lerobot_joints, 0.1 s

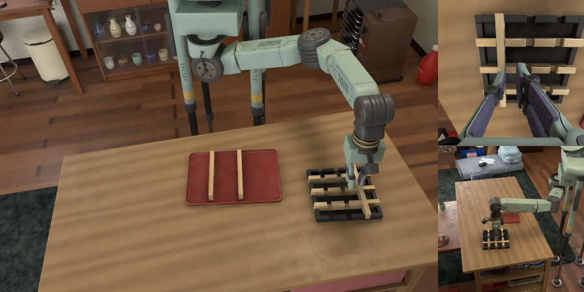R joints -85 106 87 69 76 98 4, 628 463 63, 0 1 -100, 18 -98 -1, 16. Torso joints 530. Base. Camera 1330 286 906, -67 -18 -72, -17 98 -8
{"j1.pos": -84.8, "j2.pos": 105.9, "j3.pos": 87.1, "j4.pos": 69.2, "j5.pos": 76.4, "j6.pos": 98.2, "j7.pos": 4.1, "grip.pos": 13, "t1.pos": 530.2, "forward.pos": 0.0, "left.pos": 0.0, "turn_left.pos": 0.0}

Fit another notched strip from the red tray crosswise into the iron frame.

{"j1.pos": -87.1, "j2.pos": 107.6, "j3.pos": 84.9, "j4.pos": 79.1, "j5.pos": 73.8, "j6.pos": 98.3, "j7.pos": -4.1, "grip.pos": 23, "t1.pos": 530.2, "forward.pos": -0.1, "left.pos": -0.3, "turn_left.pos": 0.0}
